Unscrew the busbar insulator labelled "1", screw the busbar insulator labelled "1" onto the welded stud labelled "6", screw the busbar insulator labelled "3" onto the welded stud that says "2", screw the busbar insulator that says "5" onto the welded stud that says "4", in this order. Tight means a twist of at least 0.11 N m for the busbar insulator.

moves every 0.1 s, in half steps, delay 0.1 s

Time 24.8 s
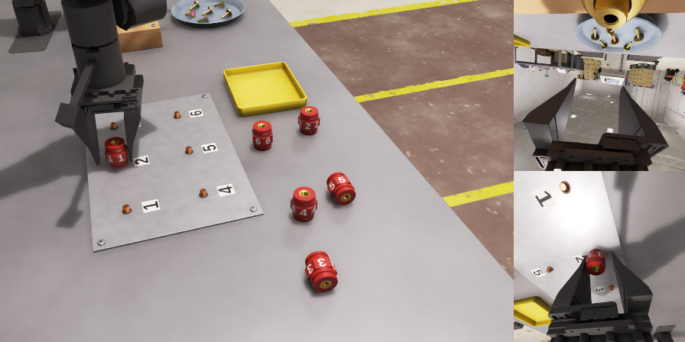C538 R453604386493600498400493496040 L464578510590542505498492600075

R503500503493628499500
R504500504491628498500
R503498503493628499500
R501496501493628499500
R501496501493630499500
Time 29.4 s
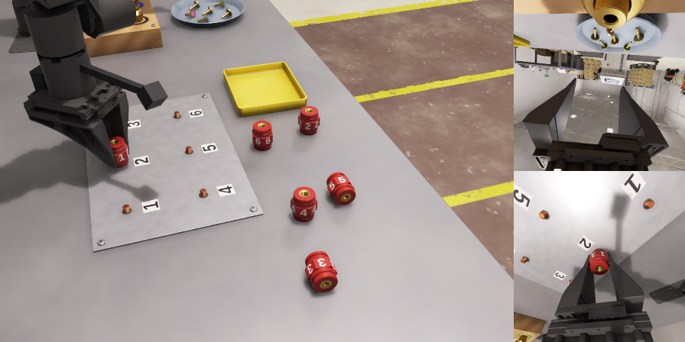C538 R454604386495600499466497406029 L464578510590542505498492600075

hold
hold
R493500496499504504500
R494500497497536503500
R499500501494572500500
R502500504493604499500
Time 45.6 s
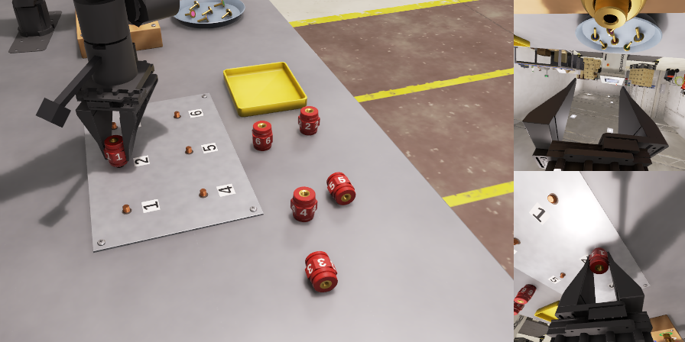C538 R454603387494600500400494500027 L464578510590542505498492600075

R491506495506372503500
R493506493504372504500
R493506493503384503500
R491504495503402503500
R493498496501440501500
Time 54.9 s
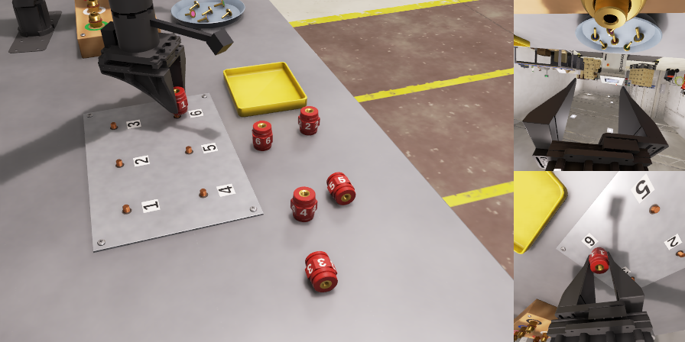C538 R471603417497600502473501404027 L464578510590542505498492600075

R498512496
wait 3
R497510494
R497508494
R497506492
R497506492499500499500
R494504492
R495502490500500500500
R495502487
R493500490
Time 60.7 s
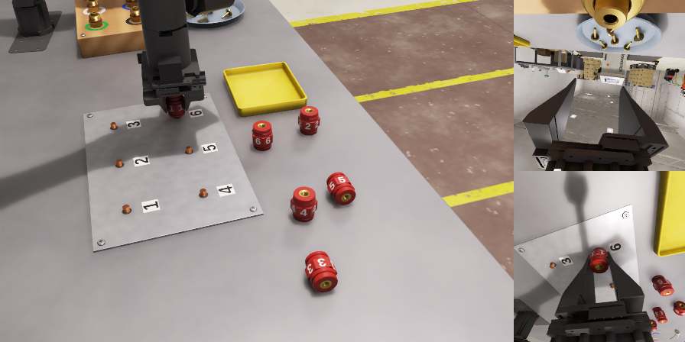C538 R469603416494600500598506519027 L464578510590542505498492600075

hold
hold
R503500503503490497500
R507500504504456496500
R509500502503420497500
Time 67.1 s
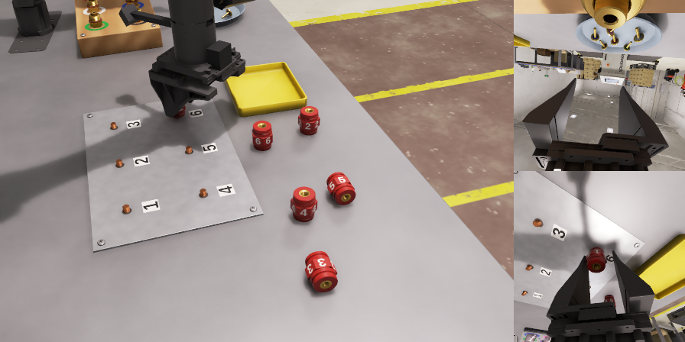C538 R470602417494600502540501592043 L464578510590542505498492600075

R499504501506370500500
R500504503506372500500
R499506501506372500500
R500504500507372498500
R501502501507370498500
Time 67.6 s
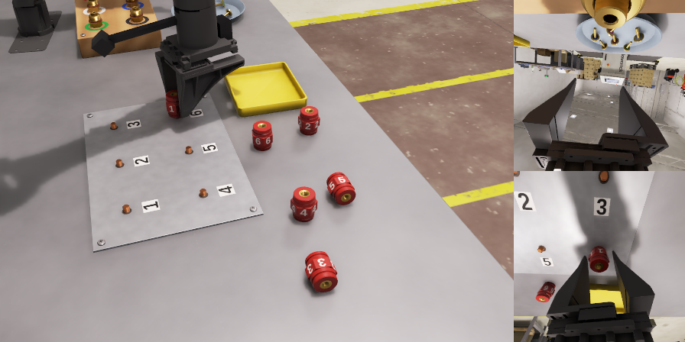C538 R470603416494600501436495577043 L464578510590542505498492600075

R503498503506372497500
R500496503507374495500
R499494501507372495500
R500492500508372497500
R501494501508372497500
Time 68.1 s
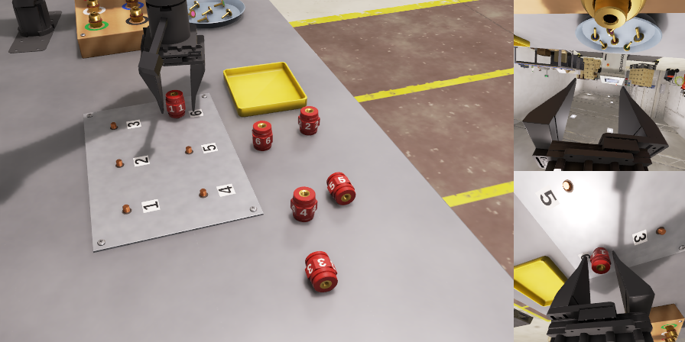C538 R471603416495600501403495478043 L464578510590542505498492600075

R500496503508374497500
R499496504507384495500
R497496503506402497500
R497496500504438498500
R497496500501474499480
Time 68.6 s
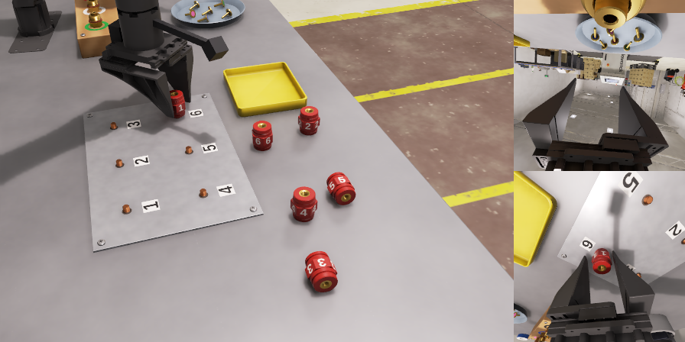C538 R471603416495600501462499408043 L464578510590542505498492600075

R499496501501494499500
hold
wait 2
R503496506506498497495
hold
hold
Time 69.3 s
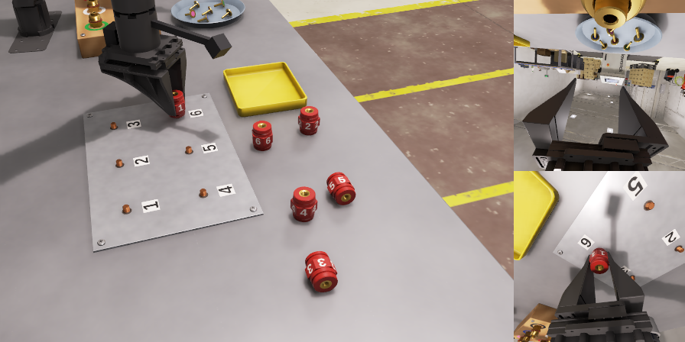C538 R470603416495600500467498406027 L464578510590542505498492600075

R505498507501534499500
R506500505497568500500
R506500505494598500500
R506500505496610499500
R507500504496616499500
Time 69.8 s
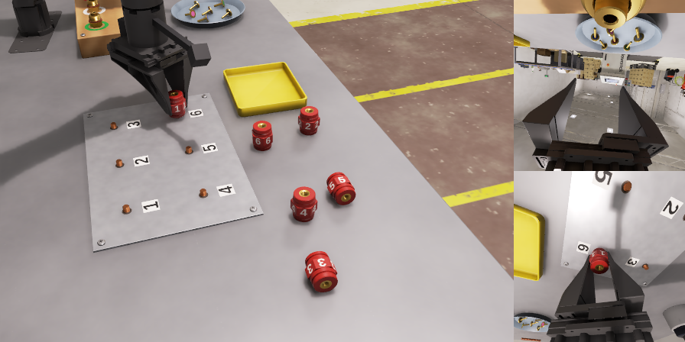C538 R470603416494600499427495432027 L464578510590542505498492600075

R506502508496616499500
R506502508496616499500
R506500508497616500500
R506502508497616500500
R506502508497616500500
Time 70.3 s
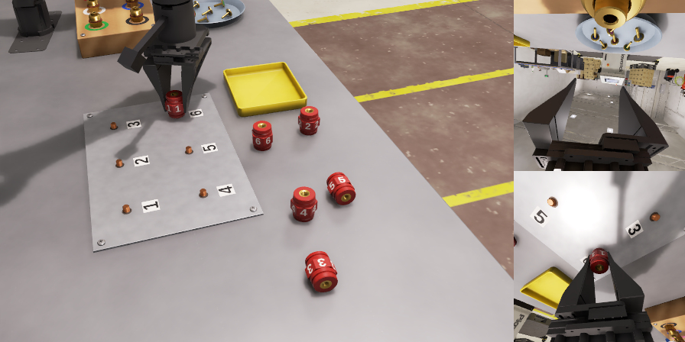C538 R470603415494600499403494525027 L464578510590542505498492600075

R507502507497618500500
R507502507497618500500
R507498507499616499500
R507496507500616497500
R507496507501616496500
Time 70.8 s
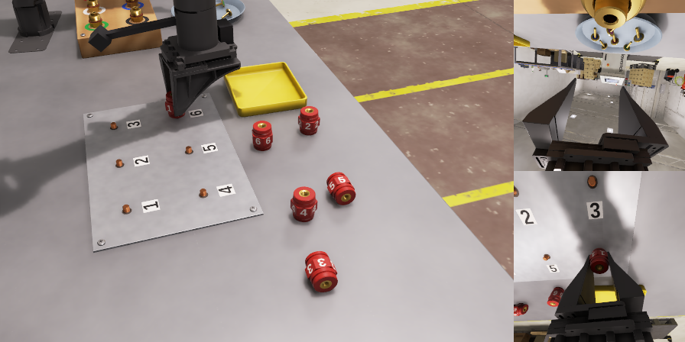C538 R470602416494600500468498595027 L464578510590542505498492600075

R507496507500618497500
R507496507500618497500
R507496507499618499500
R507496507499618499500
R507496507499616499500
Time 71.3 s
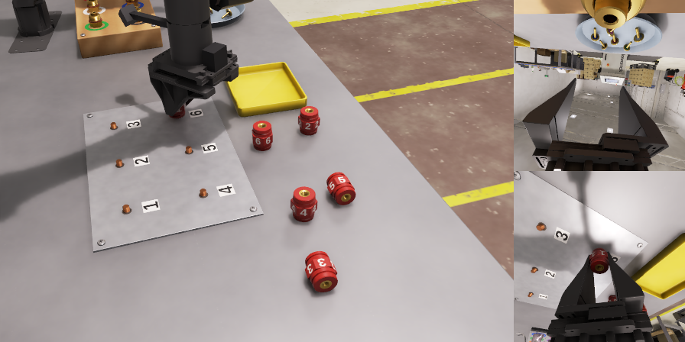C538 R470603416494600501562503578027 L464578510590542505498492600075

R507498507499606499500
R507498507500590497500
R509496505503560497500
R507496504503528497516
hold
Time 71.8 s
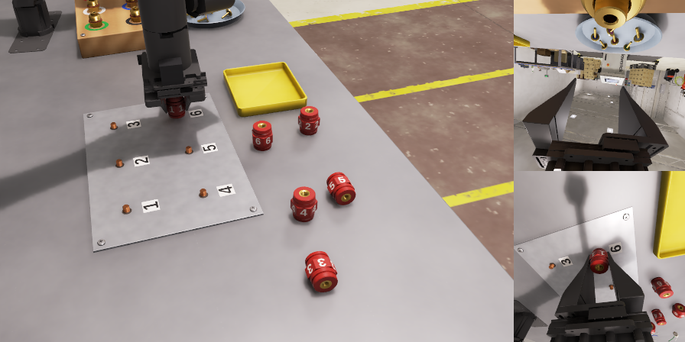C538 R469603416494600502598505519031 L464578510590542505498492600075

hold
hold
R504496504503494497500
R504498504504464498500
R504500504504426498500
R507502504507398498500
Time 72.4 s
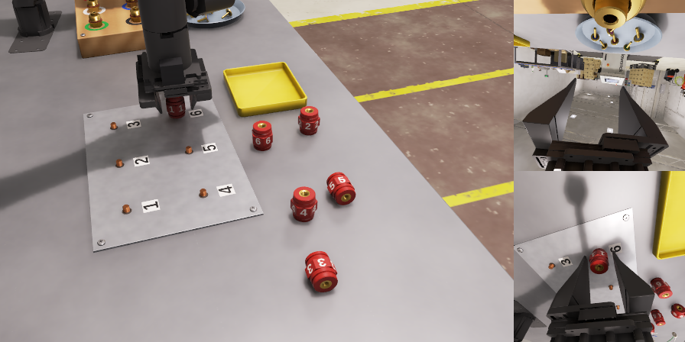C538 R469603416495600502596505527043 L464578510590542505498492600075

R506502500507382498500
R504502498507374498500
R501502499504370498500
R500502500504372498500
R497502503506370500500
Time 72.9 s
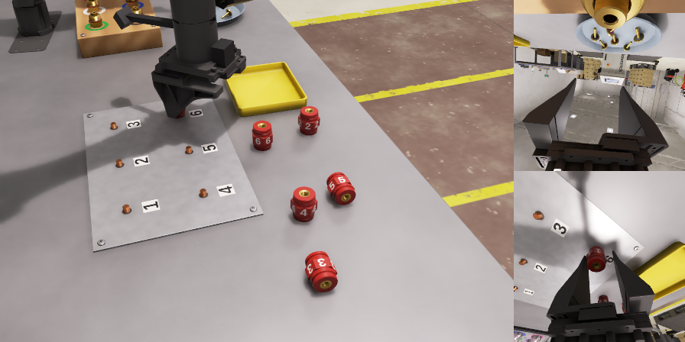C538 R470603417495600502530500595043 L464578510590542505498492600075

R500504503506372500500
R503504503506372500500
R503504500507372498500
R501502499507372498500
R500500503506372497500
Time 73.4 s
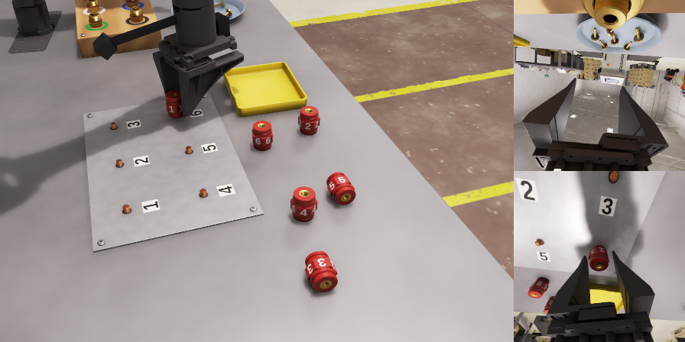C538 R471603416495600501428495570043 L464578510590542505498492600075

R497494503507372495500
R499490504510372495500
R500490503510370495500
R502494504507372495500
R500498503507372495500
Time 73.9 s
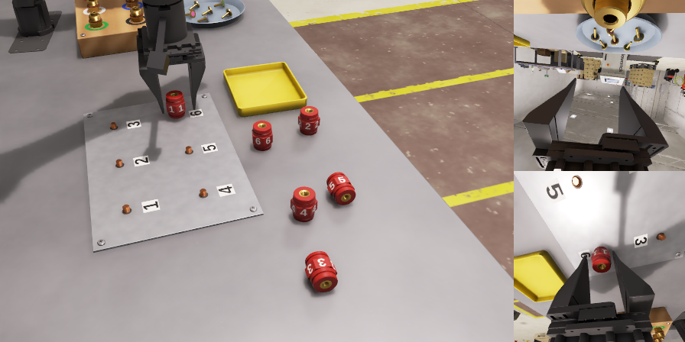C538 R471603417495600501405496468043 L464578510590542505498492600075

R500498503506382497500
R499498501506402497500
R499496504504440498500
R499496501503474497480
hold
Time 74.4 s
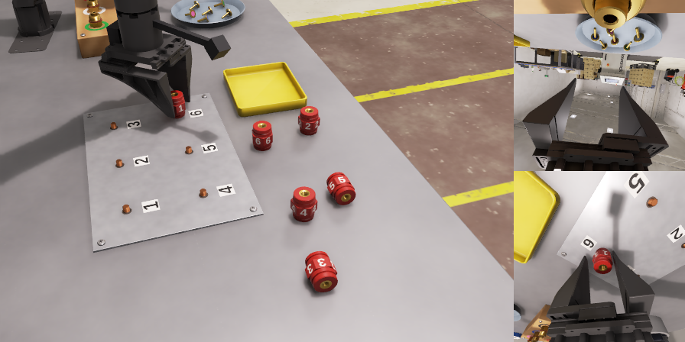C538 R471604417495600501464499407043 L464578510590542505498492600075

R503494503504498498500
hold
hold
R505494510506498497495
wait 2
R505498510501536499500
R503500508497576500500
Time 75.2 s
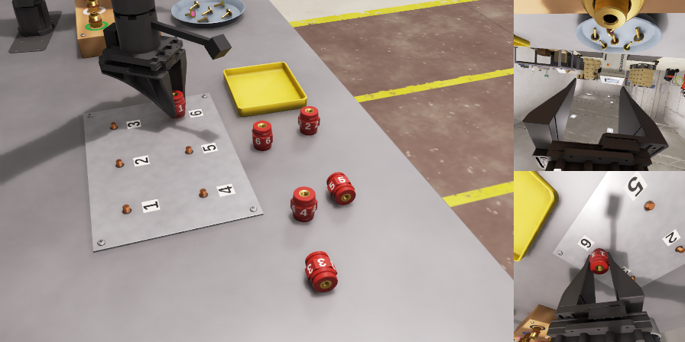C538 R470604416495600499465498406027 L464578510590542505498492600075

R505500507496608502500
R505500507497622500500
R505500510496626499500
R505500510496628499500
R503500511497626500500
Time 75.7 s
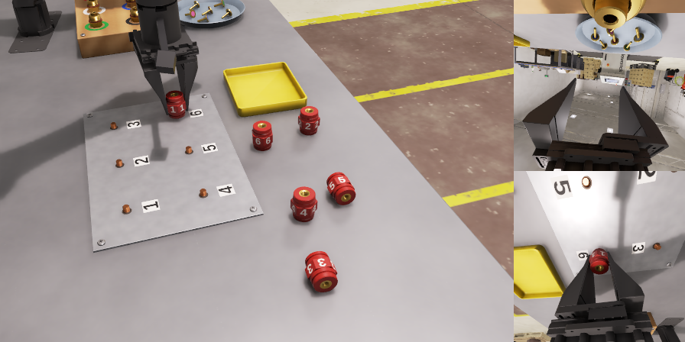C538 R470603415494600499403494476027 L464578510590542505498492600075

R503502511497626500500
R503502511497630500500
R503502511497628500500
R503498511497628500500
R503496511499628499500
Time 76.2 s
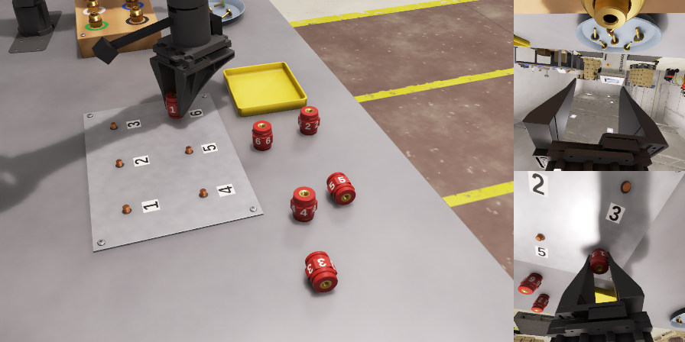C538 R470603415494600500434496575027 L464578510590542505498492600075

R505494510500628497500
R506494511500628497500
R506494511500630497500
R506494511499628499500
R507494510499630499500
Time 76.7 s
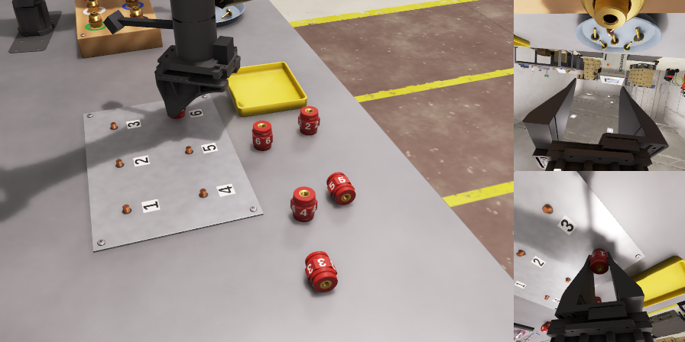C538 R469603416494600501537502593027 L464578510590542505498492600075

R509494508499626499500
R506494508499618499500
R506494508500600497500
R507494507500564497500
R507494507503528497516
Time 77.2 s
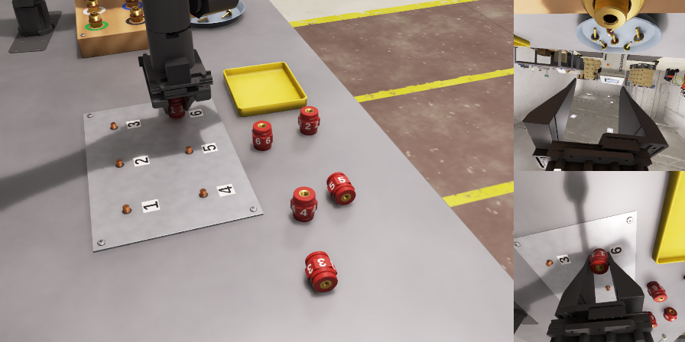C538 R469603417494600501597506524027 L464578510590542505498492600075

hold
hold
hold
R502494504503496497500
R503496503504466498500
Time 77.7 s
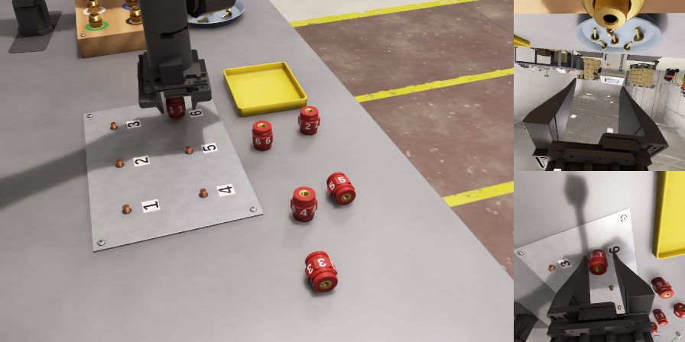C538 R470603417494600502598505519043 L464578510590542505498492600075

R506498503506428500500
R506500505507396498500
R504502501507380498500
R501504499506374500500
R501504499506372500500
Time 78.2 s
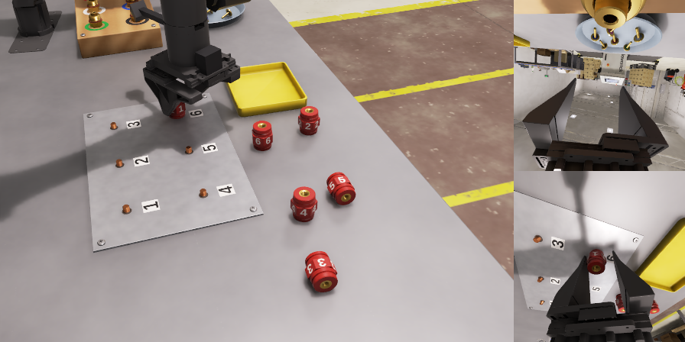C538 R470603417495600502567502574043 L464578510590542505498492600075

R500504500507372498500
R499502501507370498500
R500502503506370500500
R501504501506370500500
R500504500506372500500
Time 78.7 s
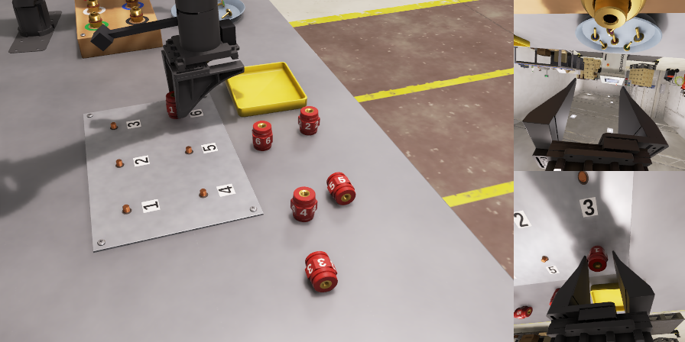C538 R470603417494600501454496589043 L464578510590542505498492600075

R500502500507374498500
R501498501507372495500
R501496501507372495500
R499492501508370497500
R500492503508370497500
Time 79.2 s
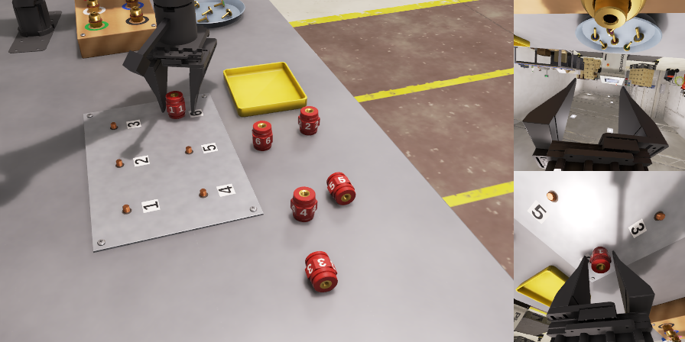C538 R471604416494600501400494500043 L464578510590542505498492600075

R500494503508372497500
R499496504508374497500
R499498504508384497500
R497498503506400497500
R497498503504436498500
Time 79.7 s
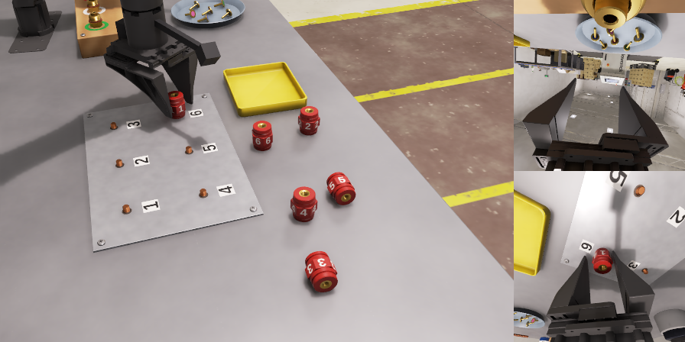C538 R471604417495600501450498414043 L464578510590542505498492600075

R497496503503474497480
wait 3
R505494510506498497500
R505494510506498497495
hold
hold
R503498508501536499500
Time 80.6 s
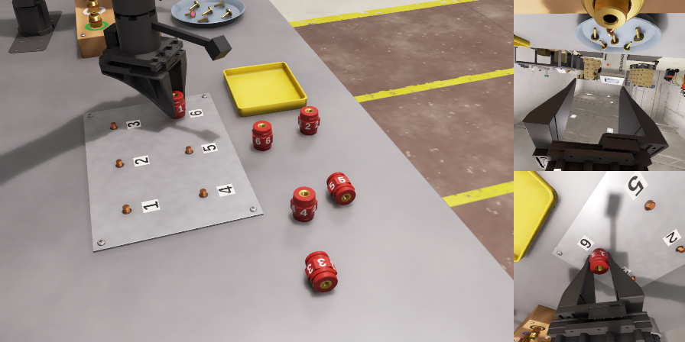C538 R470604416494600499467498406027 L464578510590542505498492600075

R503500508499576499500
R505500507496606502500
R505500507494620500500
R503500508494626500500
R505500510496628499500
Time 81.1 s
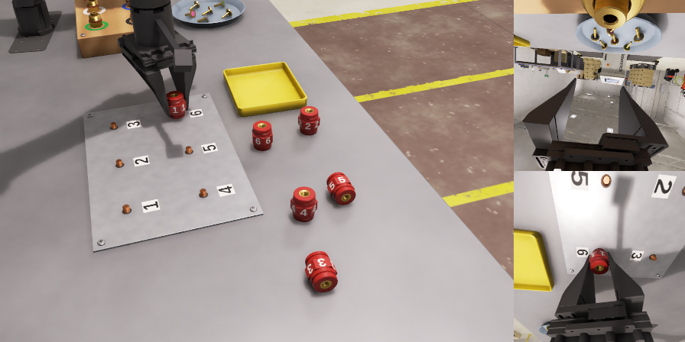C538 R470604415494600499411494454027 L464578510590542505498492600075

R505500510497628500500
R505500513497628500500
R506500511497628500500
R506500511497626500500
R503496511499628499500
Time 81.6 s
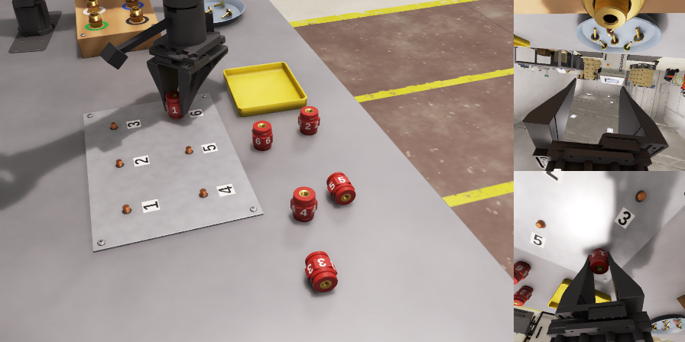C538 R470603415493600499419495559027 L464578510590542505498492600075

R502492510499628499500
R502492510500630497500
R505492510500630497500
R505492510499630499500
R505492510499630499500
